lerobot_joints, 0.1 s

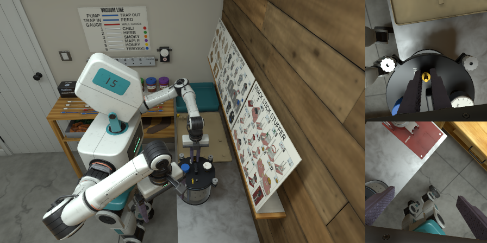R joints 162 51 -126 88 -49 115 -101, 359 -338 1294, 0 0 -100, -72 -70 0, 128. L joints 111 24 -98 100 -71 88 -5, 426 70 1056, 0 0 -100, 98 19 0, 18. Torso joints 395. Base. Camera 481 -702 1997, -11 75 -66, 99 15 -1
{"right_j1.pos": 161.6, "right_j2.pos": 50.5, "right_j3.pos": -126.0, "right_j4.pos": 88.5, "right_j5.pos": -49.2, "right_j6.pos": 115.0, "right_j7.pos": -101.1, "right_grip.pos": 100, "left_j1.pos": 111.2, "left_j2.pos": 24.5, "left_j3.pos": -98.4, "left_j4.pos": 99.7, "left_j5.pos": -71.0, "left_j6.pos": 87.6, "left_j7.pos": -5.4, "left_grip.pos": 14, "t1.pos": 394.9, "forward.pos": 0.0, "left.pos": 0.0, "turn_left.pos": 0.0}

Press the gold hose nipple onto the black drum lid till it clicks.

{"right_j1.pos": 161.6, "right_j2.pos": 50.5, "right_j3.pos": -126.0, "right_j4.pos": 88.5, "right_j5.pos": -49.2, "right_j6.pos": 115.0, "right_j7.pos": -101.1, "right_grip.pos": 100, "left_j1.pos": 111.0, "left_j2.pos": 24.6, "left_j3.pos": -98.4, "left_j4.pos": 99.9, "left_j5.pos": -71.2, "left_j6.pos": 87.4, "left_j7.pos": -5.3, "left_grip.pos": 0, "t1.pos": 394.8, "forward.pos": 0.1, "left.pos": 0.0, "turn_left.pos": 0.0}
